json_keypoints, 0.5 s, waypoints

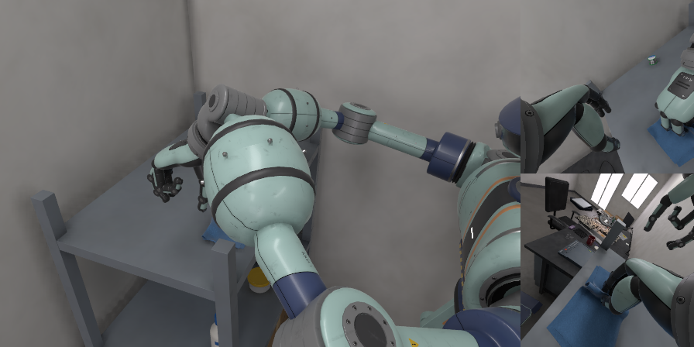R 576 59 397, 0 0 -100, -1 100 0, 0, tips 17 44 121, 23 58 124, 6 56 124, -10 42 59. L 607 193 523, 5 -1 -100, -100 5 -5, 53, tips 15 -13 125, 24 -80 125, 6 -81 125, -10 -40 66. Camera 284 659 911, 31 -79 -52, -93 -37 0
{"right": {"points": [576.6, 58.6, 517.2, 576.4, 48.9, 397.2, 576.2, 68.9, 397.2], "thumb": [16.6, 43.9, 121.3], "index": [23.1, 58.2, 124.5], "middle": [6.0, 56.1, 123.8], "ring": [-10.3, 41.7, 58.6]}, "left": {"points": [600.7, 194.1, 643.2, 570.7, 195.2, 521.5, 643.2, 191.3, 525.3], "thumb": [14.9, -13.0, 124.7], "index": [24.0, -80.4, 125.3], "middle": [5.9, -81.1, 125.1], "ring": [-10.3, -40.1, 65.8]}}

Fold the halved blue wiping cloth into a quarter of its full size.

{"right": {"points": [577.4, 54.7, 517.7, 577.4, 30.4, 397.7, 577.0, 79.3, 397.8], "thumb": [15.0, 24.1, 124.5], "index": [23.6, 68.8, 125.5], "middle": [6.0, 69.0, 125.3], "ring": [-10.3, 40.0, 66.0]}, "left": {"points": [600.4, 194.2, 643.3, 570.2, 195.3, 521.5, 643.1, 191.4, 525.4], "thumb": [15.1, -12.7, 124.7], "index": [24.0, -80.5, 125.3], "middle": [5.9, -81.1, 125.0], "ring": [-10.3, -40.4, 65.4]}}
